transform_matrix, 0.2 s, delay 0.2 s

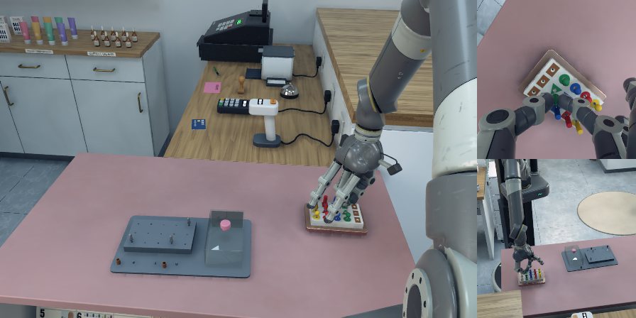R 601 -212 82, -2 7 -100, -32 95 7, 2, tips 0 -15 176, 30 99 175, 0 11 178, -30 99 175. Base. Camera -74 253 697, 81 -21 -55, -24 -97 1
matrix: -0.948 -0.317 -0.022 0.601 -0.317 0.946 0.067 -0.212 0.000 0.071 -0.997 0.082; gripper: 0.002; thumb: 0.000 -0.015 0.176; index: 0.030 0.099 0.175; middle: 0.000 0.011 0.178; ring: -0.030 0.099 0.175
base: 0.000 0.000 0.000

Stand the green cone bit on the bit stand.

matrix: -0.947 -0.320 -0.022 0.603 -0.321 0.945 0.067 -0.211 -0.001 0.071 -0.997 0.078; gripper: 0.000; thumb: 0.000 -0.008 0.173; index: 0.030 0.100 0.175; middle: 0.000 0.000 0.173; ring: -0.030 0.100 0.175
